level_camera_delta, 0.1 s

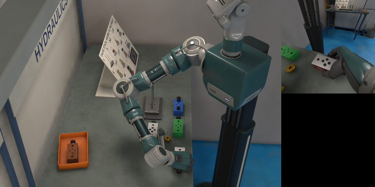R 158 1307 1135, 3 82 58, 100 -1 -4, 44, tips 15 16 125, 21 76 126, 4 75 126, -13 73 122, -27 74 109. Base. Camera 1334, -1 64 77, 100 1 0

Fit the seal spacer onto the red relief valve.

R499493499500500500483t501518497i500488498m500494499r500496500l500496500 B500500500
